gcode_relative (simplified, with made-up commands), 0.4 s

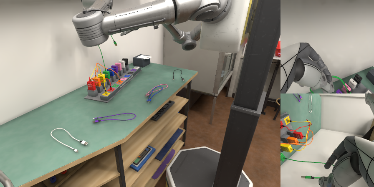R 629 41 1166, 84 12 -53, -14 99 0, 11, tips 15 31 135, 16 70 135, 7 47 80, -11 43 71. L 716 129 1207, -6 -58 -82, -99 10 0, 0, tips 19 -47 124, 19 -58 125, 7 -48 67, -11 -47 60. Base. Camera -154 916 1373, 54 -69 -48, -80 -59 -4

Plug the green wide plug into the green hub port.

T1 G91 G1 X3.5 Y1.0 Z-2.9 A-1.6 B-0.2 C1.0 S10.5
